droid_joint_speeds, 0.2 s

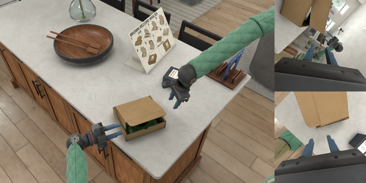R joints 121 26 -123 117 98 -55 9, 685 11 1125, 17 11 -98, 95 -27 14, 45. L joints 40 56 -43 92 152 -78 25, 737 302 1072, -21 -98 -3, 37 -11 92, 36. Torso joints 761. Base. Camera 141 614 2049, 56 -39 -73, -58 -82 0

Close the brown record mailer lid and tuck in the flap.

[-0.02, -0.02, 0.05, -0.06, 0.17, -0.10, -0.27, 0.59, -0.08, -0.08, 0.13, -0.01, 0.01, -0.04, 0.11, 0.68, 0.004, 0.000, 0.000, 0.00]
